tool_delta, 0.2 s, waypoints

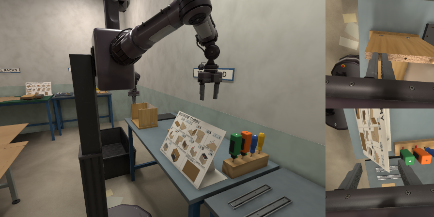R 226 145 804, 0 100 0, 91 0 41, 70. L -299 360 1691, 0 100 0, 91 0 41, 6. Base. Camera 556, 0 24 97, 100 0 0

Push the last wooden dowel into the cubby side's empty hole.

R501500499500500499500 L501500500500500500517 B500500500
